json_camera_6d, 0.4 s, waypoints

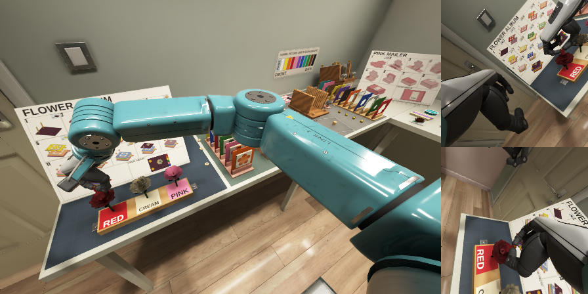R -308 106 398, 0 76 64, -97 -16 20, 1, tips 18 34 106, 19 56 108, 6 44 65. L -470 135 242, 0 77 64, 26 62 -74, 24, tips 16 -19 106, 17 -74 108, 6 -43 74. Base. Head -28 40. Camera 460, 0 -77 -64
{"right": {"position": [-0.308, 0.106, 0.398], "rotation": [-0.253, 0.625, -0.739, -0.967, -0.160, 0.197], "gripper": 0.001, "thumb": [0.018, 0.034, 0.106], "index": [0.019, 0.056, 0.108], "middle": [0.006, 0.044, 0.065]}, "left": {"position": [-0.470, 0.135, 0.242], "rotation": [0.965, -0.166, 0.203, 0.262, 0.622, -0.738], "gripper": 0.024, "thumb": [0.016, -0.019, 0.106], "index": [0.017, -0.074, 0.108], "middle": [0.006, -0.043, 0.074]}, "base": [0.000, 0.000, 0.000], "head": [-0.489, 0.698]}

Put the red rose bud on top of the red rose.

{"right": {"position": [-0.312, 0.109, 0.401], "rotation": [-0.250, 0.626, -0.739, -0.968, -0.162, 0.190], "gripper": 0.001, "thumb": [0.019, 0.037, 0.105], "index": [0.020, 0.052, 0.106], "middle": [0.006, 0.044, 0.065]}, "left": {"position": [-0.470, 0.135, 0.242], "rotation": [0.965, -0.166, 0.202, 0.262, 0.622, -0.738], "gripper": 0.024, "thumb": [0.016, -0.019, 0.107], "index": [0.017, -0.074, 0.108], "middle": [0.006, -0.043, 0.074]}, "base": [0.000, 0.000, 0.000], "head": [-0.489, 0.699]}
